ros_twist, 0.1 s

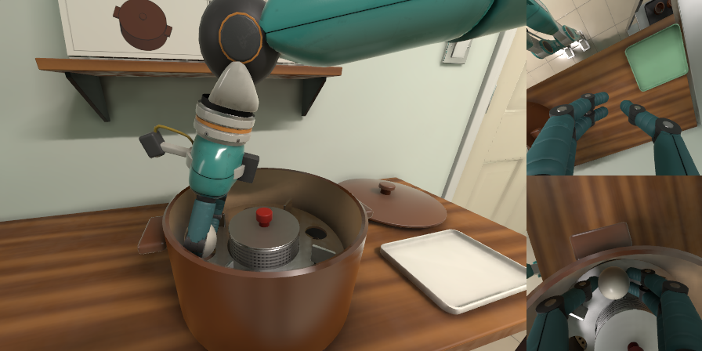R 446 3 91, 13 25 -96, 97 -22 8, 36, tips 0 -29 145, 12 25 146, -12 24 147. L 389 322 208, 0 -1 -100, 47 88 -1, 16, tips 0 17 146, 12 -16 147, -12 -16 146. Base. Head -14 22. Camera 198 -23 275, 90 -23 -37, -24 -97 0

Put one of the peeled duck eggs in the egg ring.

right_twist: {linear: {x: 0.002, y: -0.002, z: -0.010}, angular: {x: 0.00, y: 0.00, z: 0.00}}
right_gripper: {position: 0.021}
right_thumb: {thumb_x: 0.000, thumb_y: 0.000, thumb_z: 0.000}
right_index: {index_x: 0.000, index_y: 0.000, index_z: 0.000}
right_middle: {middle_x: 0.000, middle_y: 0.000, middle_z: 0.000}
left_twist: {linear: {x: 0.000, y: 0.000, z: 0.000}, angular: {x: 0.00, y: 0.00, z: 0.00}}
left_gripper: {position: 0.016}
left_thumb: {thumb_x: 0.000, thumb_y: 0.000, thumb_z: 0.000}
left_index: {index_x: 0.000, index_y: 0.000, index_z: 0.000}
left_middle: {middle_x: 0.000, middle_y: 0.000, middle_z: 0.000}
cmd_vel: {linear: {x: 0.000, y: 0.000}, angular: {z: 0.00}}
head: {pan: 0.00, tilt: 0.00}
